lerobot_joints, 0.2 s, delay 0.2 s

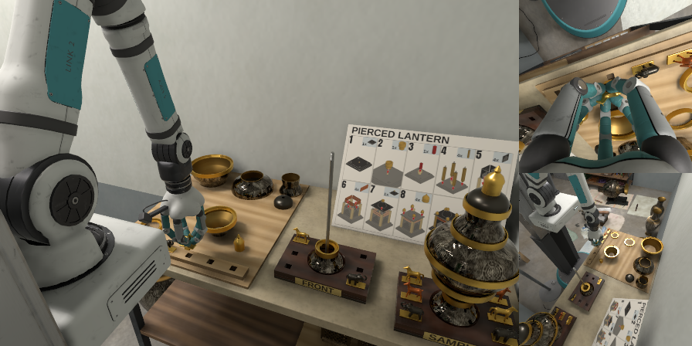R joints -4 23 142 -1 15 -11, 375 19 82, 0 -1 -100, 97 26 0, 11, tips 0 -13 145, 14 -6 145, 7 12 145, -7 10 145, -13 -4 145. Torso joints 760. Base. Camera -187 -435 641, 80 36 -48, 38 -92 -5
{"j1.pos": -3.6, "j2.pos": 23.4, "j3.pos": 142.1, "j4.pos": -0.9, "j5.pos": 14.7, "j6.pos": -10.7, "grip.pos": 7, "thumb_x.pos": 0.0, "thumb_y.pos": -13.3, "thumb_z.pos": 144.9, "index_x.pos": 14.3, "index_y.pos": -6.1, "index_z.pos": 145.3, "middle_x.pos": 7.3, "middle_y.pos": 12.2, "middle_z.pos": 145.3, "ring_x.pos": -7.3, "ring_y.pos": 9.9, "ring_z.pos": 144.6, "little_x.pos": -12.5, "little_y.pos": -4.3, "little_z.pos": 144.7, "t1.pos": 759.8, "forward.pos": 0.0, "left.pos": 0.0, "turn_left.pos": 0.0}

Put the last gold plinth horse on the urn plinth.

{"j1.pos": -2.4, "j2.pos": 21.1, "j3.pos": 142.4, "j4.pos": -0.8, "j5.pos": 16.6, "j6.pos": -11.9, "grip.pos": 5, "thumb_x.pos": 0.0, "thumb_y.pos": -13.2, "thumb_z.pos": 144.9, "index_x.pos": 12.6, "index_y.pos": -3.7, "index_z.pos": 144.3, "middle_x.pos": 6.4, "middle_y.pos": 9.0, "middle_z.pos": 143.7, "ring_x.pos": -7.7, "ring_y.pos": 9.8, "ring_z.pos": 144.1, "little_x.pos": -11.3, "little_y.pos": -3.8, "little_z.pos": 144.1, "t1.pos": 759.8, "forward.pos": -0.1, "left.pos": 0.2, "turn_left.pos": 0.0}
